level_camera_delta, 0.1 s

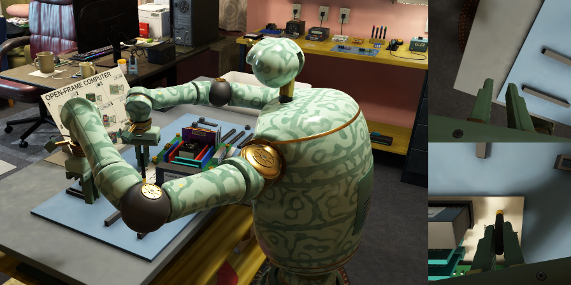R -217 681 1243, 0 100 0, -100 0 10, 11. L -285 589 903, 1 100 -1, 32 0 95, 19. Base. Camera 1595, 1 44 90, 100 -2 0

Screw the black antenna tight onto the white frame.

R500500499500554499497 L500500500500500500500 B500500500
